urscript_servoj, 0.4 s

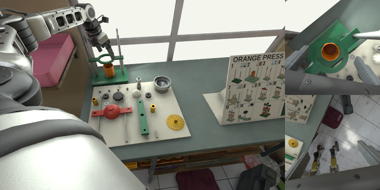R joints 124 33 -109 73 -63 99 -143, 505 -212 407, 0 0 -100, 0 -100 0, 110. L joints 68 77 -71 59 93 -71 158, 448 616 165, 25 -1 -97, -4 -100 0, 105. Torso joints 468. Base. Head 41 48. Camera 99 52 539, 50 44 -74, 66 -75 0
servoj([2.1697, 0.5806, -1.9084, 1.2789, -1.1014, 1.7209, -2.4920]) # right
rq_move(0) # right
servoj([1.1795, 1.3452, -1.2470, 1.0334, 1.6225, -1.2414, 2.7616]) # left
rq_move(12) # left
set_torso([0.468])
set_base([0.000, 0.000, 0.0000])
set_head([0.7219, 0.8370])

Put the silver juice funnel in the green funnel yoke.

servoj([1.2085, 1.4263, -1.2203, 1.3140, 1.5802, -1.3499, 2.7699]) # left
set_base([0.000, 0.000, 0.0004])
